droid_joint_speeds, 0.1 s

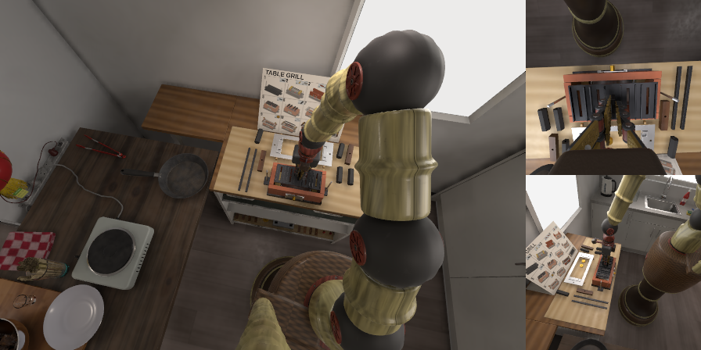R joints -26 33 14 114 1 17 -165, 469 219 152, 0 1 -100, -17 98 1, 8. Torso joints 417. Base. Camera 37 217 1044, 38 14 -91, 36 -93 0

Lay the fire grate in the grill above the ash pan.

[0.01, 0.03, 0.02, -0.01, 0.00, -0.04, 0.00, 1.00, 0.000, 0.000, 0.000, 0.00]
